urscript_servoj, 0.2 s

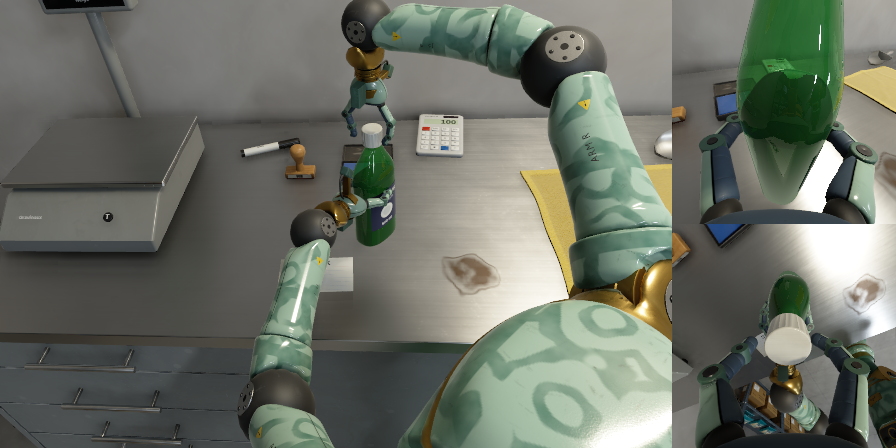R joints -48 145 49 67 -56 88 1, 479 -243 211, 0 0 -100, -94 -34 0, 43, tips 0 -27 97, 0 27 97. L joints 59 -8 -54 64 -104 32 -127, 478 -243 109, 29 -93 -22, -96 -30 0, 47, tips 0 33 96, 0 -25 96. Torso joints 391. Camera -4 205 638, 58 -44 -68, -65 -75 -7
servoj([-0.8347, 2.5303, 0.8600, 1.1656, -0.9745, 1.5405, 0.0093]) # right
rq_move(124) # right
set_thumb([0.000, -0.027, 0.097]) # right
set_index([0.000, 0.027, 0.097]) # right
servoj([1.0341, -0.1411, -0.9432, 1.1127, -1.8092, 0.5670, -2.2083]) # left
rq_move(111) # left
set_thumb([0.000, 0.033, 0.096]) # left
set_index([0.000, -0.025, 0.096]) # left
set_torso([0.391])

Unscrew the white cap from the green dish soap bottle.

servoj([-0.8325, 2.5231, 0.8573, 1.1687, -0.9767, 1.5403, 0.0036]) # right
servoj([1.0337, -0.1401, -0.9428, 1.1097, -1.8083, 0.5675, -2.2106]) # left
rq_move(158) # left
set_thumb([0.000, 0.010, 0.092]) # left
set_index([0.000, 0.005, 0.086]) # left
